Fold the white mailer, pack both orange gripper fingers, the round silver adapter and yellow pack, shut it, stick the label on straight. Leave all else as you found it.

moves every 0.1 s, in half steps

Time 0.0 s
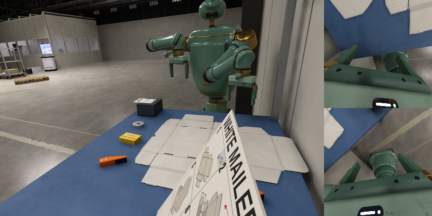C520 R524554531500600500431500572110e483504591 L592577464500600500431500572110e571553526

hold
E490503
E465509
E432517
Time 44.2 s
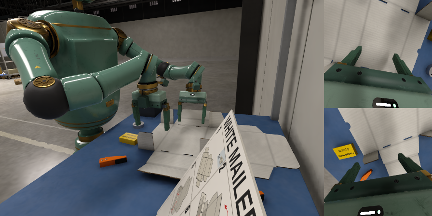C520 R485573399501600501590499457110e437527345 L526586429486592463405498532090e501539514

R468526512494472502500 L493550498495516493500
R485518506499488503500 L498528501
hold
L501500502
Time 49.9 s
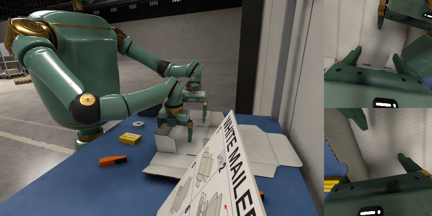C520 R508596417501598518593505464110e446543368 L528584431490595471406501533090e504535512

L565450520521498483500
L584474524520498480500
R497516499503498507500 L595490526519498476500
R501518497503496507500 L595506526518498474500
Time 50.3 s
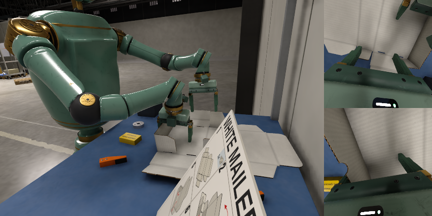C520 R508596417501598518593505464110e446542368 L544574436505599486406509532090e508527507

R503522497503494507500 L584518524515498477500
R503522497503494507500 L554548514510498486500
L524576506
L501568504501500497500
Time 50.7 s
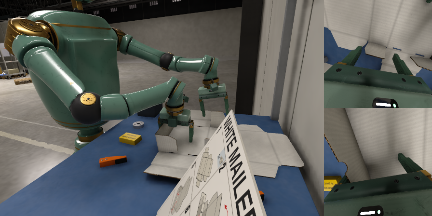C520 R509596417501598518594505467110e447542369 L556581439515599494407516532090e507527502

L491538504
L483508506
L470494511501498502500
L454480515504496509500
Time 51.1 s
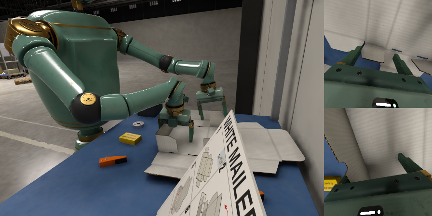C520 R509596417502598518594504467109e447542369 L554585441518598494407519531092e506530506

L443470519507496519500
L438470522507498523500
L433476521507498523500
L433486521508498527500
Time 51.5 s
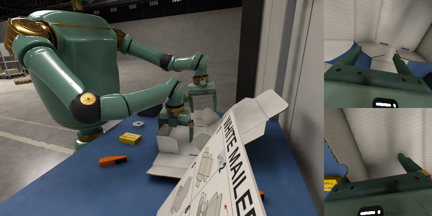C520 R509596417502598518594504467109e447542369 L542577445508600497405509529091e508528512

L437494520509500531500
L461500510509500522500
hold
hold
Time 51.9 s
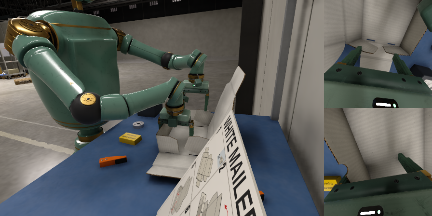C520 R509596417502598518594504467110e447542369 L533576447495600502404495529090e509526513

hold
L486512503497500499500
L473518508496500495500
L471522509499500498500
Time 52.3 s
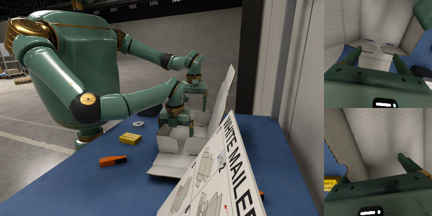C520 R509596417502598518594504467110e447542369 L531577448498600500404498529090e508528516

R497520499 L479522506502500506483
R501512497504494509500 L493520503501500504500
R506496493504490509500 L504522500499500498500
R506462493 L506518500499500496500
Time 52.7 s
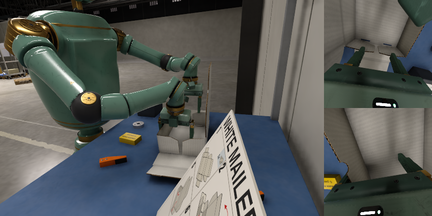C520 R509595416500598518595506470110e448542369 L528579449499600500404499529073e507529517

R505424496
R502396493
R498392484499506503460
R494418451497526503460
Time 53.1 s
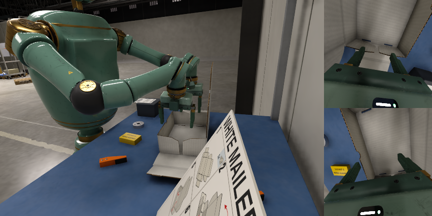C520 R510576414498598518595507470092e451532363 L529579449500600500404500529073e507530517

R490450416493546505460
R486472390491560505460
R484482380489566506460e456472435
R482488379489570506470e452476441
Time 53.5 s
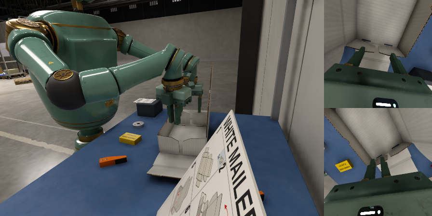C520 R507568393502599512575507435012e445525349 L529579449500600500404500529073e507530517

R484494384489570506500
R483508393489572506500
R482522402491576505500
R482530408495576504500
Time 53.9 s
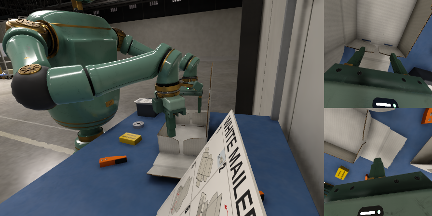C520 R503570370502600504530503405000e435520340 L529579449500600500404500529073e507530517

R482532408495574504500
R484536414495570504500
R486542424495564504500
R491550454497540503500
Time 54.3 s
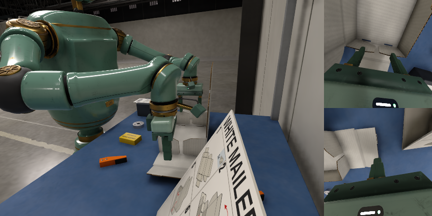C520 R499577352501600501479501402000e428520336 L529579449500600500404500529073e507530517

R497550480498516501500
R502532495
R502512499
hold
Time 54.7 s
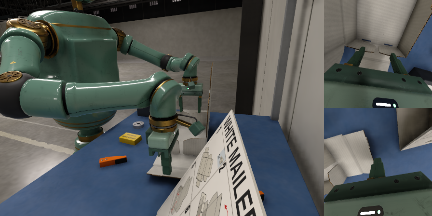C520 R499584350500600500472500404000e428523337 L529579449500600500404500529073e507530517

hold
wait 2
R504502500
R506502500
hold
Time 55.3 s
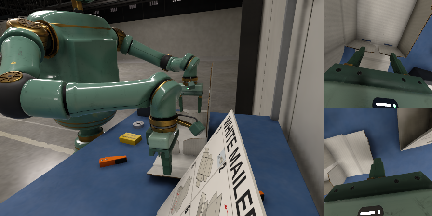C520 R499584350500600500472500404000e428523337 L529579449500600500404500529073e507530517

hold
hold
R507538495 L500516500
R510572492 L498516501500500500493
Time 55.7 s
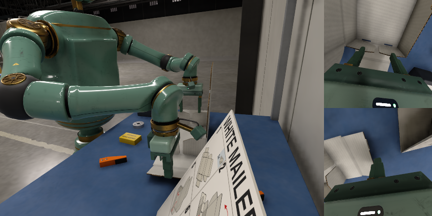C520 R500589349500600500472500404000e428524338 L529579448500600500404500529073e507530517

R507568495
R502538499 L498516501
R503516507504500499500
R505506513509500496500
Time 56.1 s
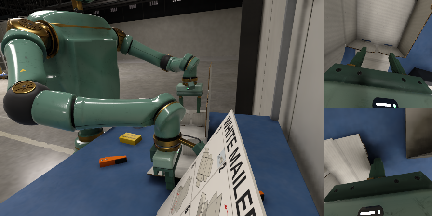C520 R501596350501600502472502404000e430529341 L529579448501600500404501529065e507530517

R506494515517500494500
R506480515523500493500
R508472521531500492500
R511468530535500491500
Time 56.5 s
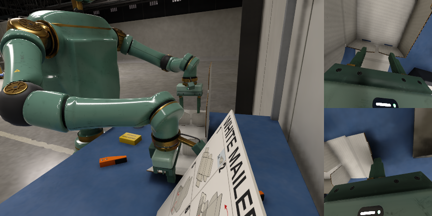C520 R502592353506598520473521406000e427528339 L529579448501600500404501529065e507530517

R514468542536500488500
R517470551536500488500
R515480552534500489500
R514492544532500490500
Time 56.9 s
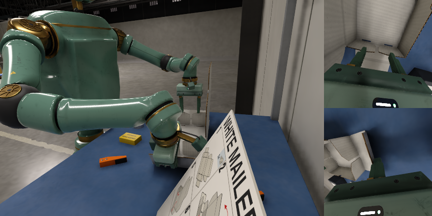C520 R504586362514589544475546415000e425529339 L529579448501600500404501529065e507530517

R509520529525500493500
R505540519519500495500
R506520521512500498500
R507492523506500500514
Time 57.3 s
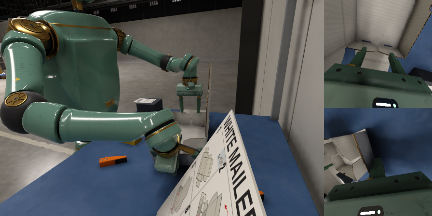C520 R506590367516582554477557421000e425534342 L529579448501600500404501529065e507530517

R508468516
R506468517502500499531
R508472521
R509476524500500500515
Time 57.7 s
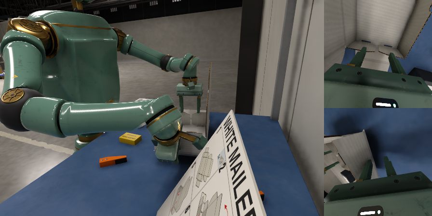C520 R507583370516582555477558422047e425532340 L529579448501600500404501529065e507530517

R511478528
R511482534
R514486544
R517490549498500501504
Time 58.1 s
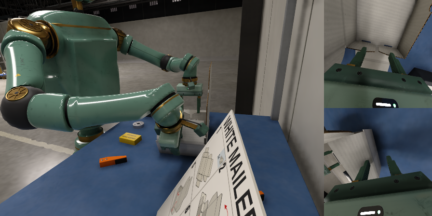C520 R509579378516582555477558421052e427531341 L529579448501600500404501529065e507530517

R517494551496500501500
R517498551493500503504
R516504547487500505500
R514508544482500505504
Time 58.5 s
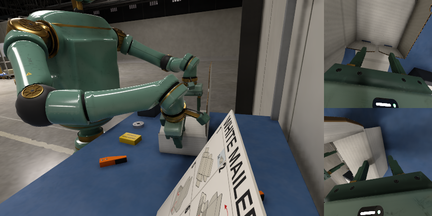C520 R512579387515586549476551417060e432531344 L529579448501600500404501529065e507530517

R516510541478500498500
R514512537474500493500
R512516525470502488500
R511520513469502486500
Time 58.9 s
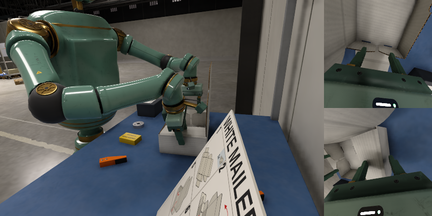C520 R514581394521593531478535409060e437531347 L529579448501600500404501529065e507530517

R510524503466504483500
R507528497465506481496
R505532492465506481500
R504536488466508483491
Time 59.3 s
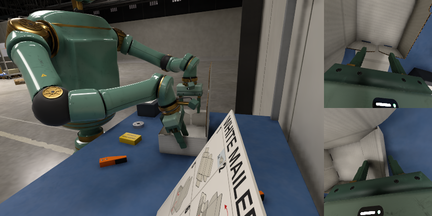C520 R516587393534594507477515404047e437533349 L529579448501600500404501529065e507530517

R502536489468510482500
R502532489472508483491
R500524489481506488500
R499516487490504495491
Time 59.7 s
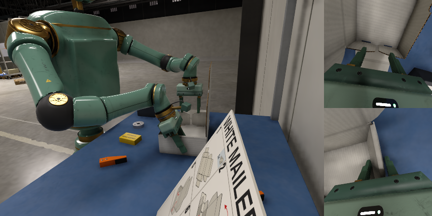C520 R516593391544589489473501404030e436538352 L529579448501600500404501529065e507530517

R499510485496502500500
R497506482498500501488
R497506480
R497506482496502501490
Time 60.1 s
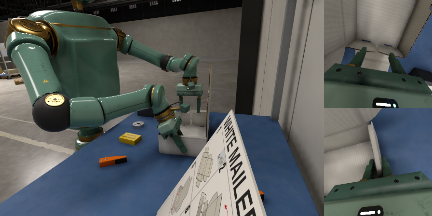C520 R516592390545589490473503404021e434538351 L529579448501600499404501529065e507530517

R499508485494502502490
R498508490495502504492
R499508492495500504493
R500508496497500503495
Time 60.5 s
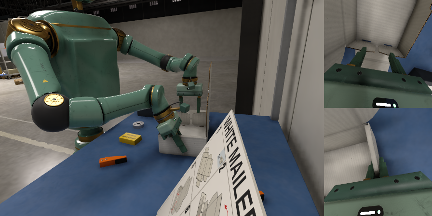C520 R515592389545589488473501404009e434538350 L529579448501600500404501529065e507530517

R500508496499502503495
hold
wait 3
R500516496499502503505
R500522496
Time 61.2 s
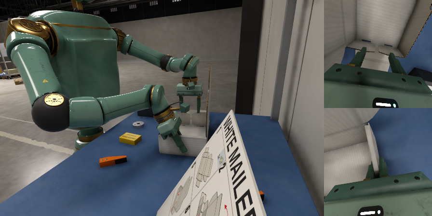C520 R515592389545589488473500404009e434538350 L529579448501600500404501529065e507530517

R500528496500502500500
R500532496499502496500
R502534495498502494500
R500536496498502494500
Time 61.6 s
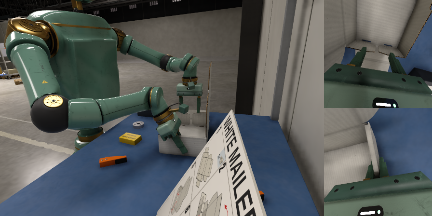C520 R516593389548587487473500404010e434539351 L529579448501600500404501529065e507530517

R500536496498502494500
R500534496498502494508
R499534496498502494500
hold
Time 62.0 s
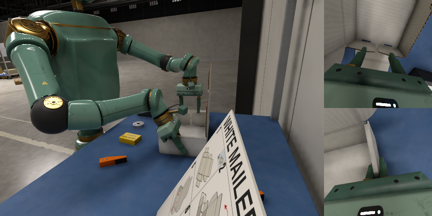C520 R516594389549586486473500404010e433539351 L529579448501600499404501529065e507530517

hold
hold
hold
R499516496498502494490 L498504501
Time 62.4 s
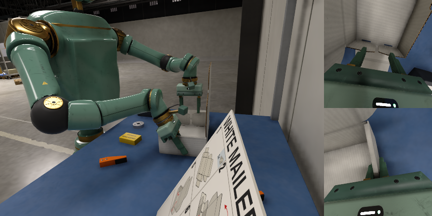C520 R516594389549586486473500404009e433539351 L529579448501600500404501529065e507530517

R499504496 L499490503501500502460
R499502496 L501464508500496500460
L504444516500486500460
L511454534500464500500
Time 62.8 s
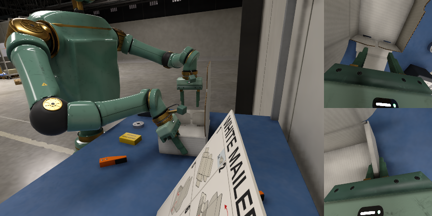C520 R516594388550585486472500404009e432540351 L529572451500600500402500521042e509526520

L518478549501444502460e504480544
L522490558501432502474e499486548
L520494559502428499500
L520498559502428499500
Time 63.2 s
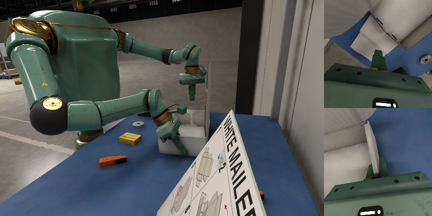C520 R516594388550585485472500404009e432540351 L534569463501600500404501472000e509521530

L521504561500428500500
L521512561500430500500
L519518561500430500500
L517520562500430500500
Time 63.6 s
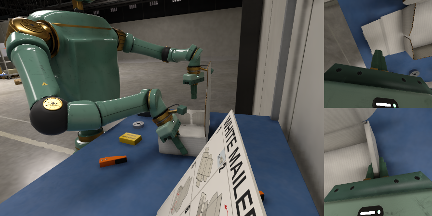C520 R516594388550586486472500404009e432540351 L538572476501600500431500427000e507519540

L517522562501430502500
L516528558501434502500
L514534548500444500500
L509544531502466499500
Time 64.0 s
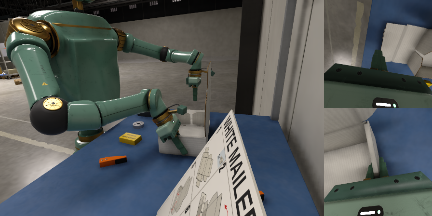C520 R516594388550586486472500404009e432540351 L541578487500600500470500405000e504519549

L503546514502486499500
L499530503
hold
hold
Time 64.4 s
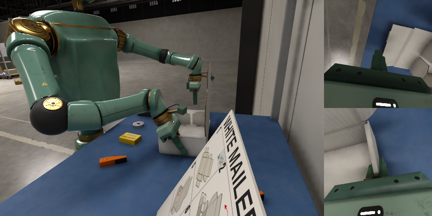C520 R516594388550585485472500404009e432540351 L541583488500600500472500404000e503521549

hold
L502538499
L500570500
L498564501
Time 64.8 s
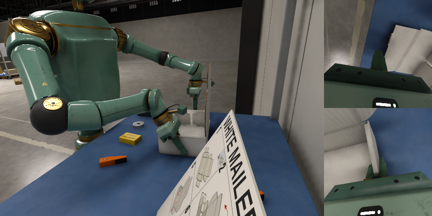C520 R516594388549586486472500404009e432540351 L541593488500600501472500404000e502525547

L500536500497500499500
L497518493496500500500
L495506487492500501500
L496492484484500504500
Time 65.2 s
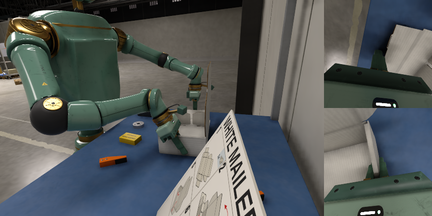C520 R516594388550586486472500404009e432540351 L541596486499600496472496404000e501527547

L496478484475500507500
L493470477469500509500
L491468469466500511500
R502504499 L486468458464500512500
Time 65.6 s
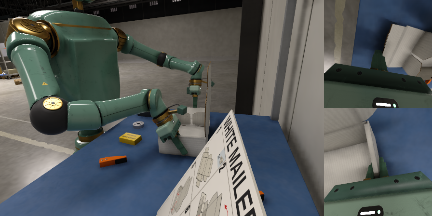C520 R516594388549586485472500404009e432540351 L540589482492596474473473408000e499526551

L483470451462500512500
L485478448464500512500
L488490457469500508500
L491518471475500507500
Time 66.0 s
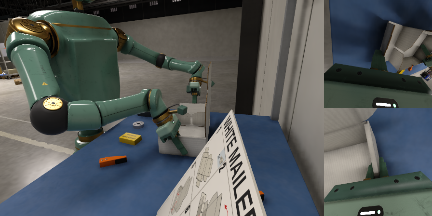C520 R516594388549586485472500404009e432540351 L537586473486586452475450417000e497528552

L492540484482500505500
L492522484489500504500
L490494478493500503514
L497466480
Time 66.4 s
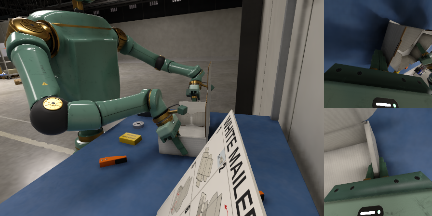C520 R516594388549586485472500404009e432540351 L536587470484582445477443421013e495532552

L495466482500500500534
L492472479
L491476478500500500514
L491478471
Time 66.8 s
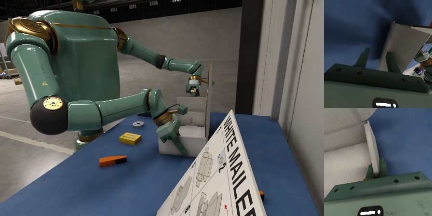C520 R516594388549586485472500404009e432540351 L535581466484582445477443421048e497530551

L489482466
L487486456
L486490452501500502504
L485494448504500500500
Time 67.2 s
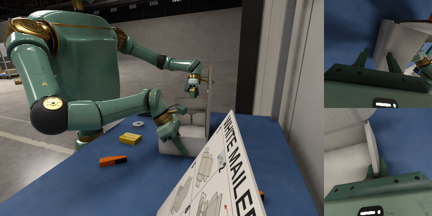C520 R516594388549586485472500404009e432540351 L532578457484582445477443421052e499530547

L485498450507500497504
L487504454513500495500e515508456
L488508457517500494504
L488510457517500487500
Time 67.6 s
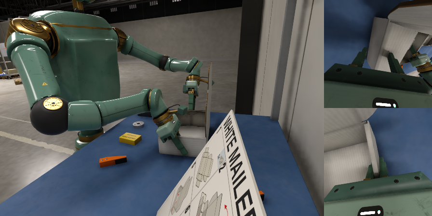C520 R516594388549586485472500404009e432540350 L530579449487587452476450417059e502531538

L489510459517500478500
L494516472520500473500
L501518485521498471500
L504524494520496467500
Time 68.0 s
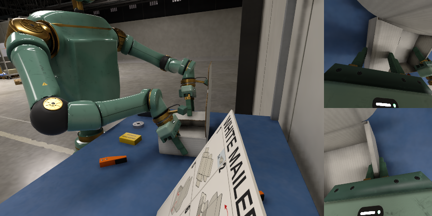C520 R516594388549586485472500404009e432540351 L529582442506594466469469410060e505531530

L506528500519494465496
L507532506519494465500
L507532508519492465489
L508534510518490468500
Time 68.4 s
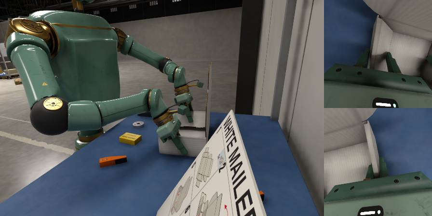C520 R516594388549586486472500404009e433540351 L530587443528593478468487406047e504534526

L508532510515492471491
L506524511511494479500
L504516511507496489491
L505508513
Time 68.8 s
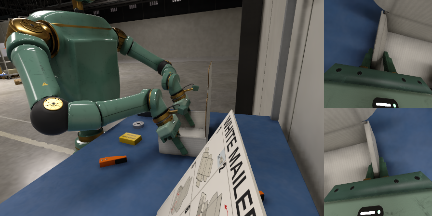C520 R516594388549586486472500404009e433540351 L532592444543589487472499404030e502537524

L506504515502500499488
L506504517
L505504513
L504504511504500499490
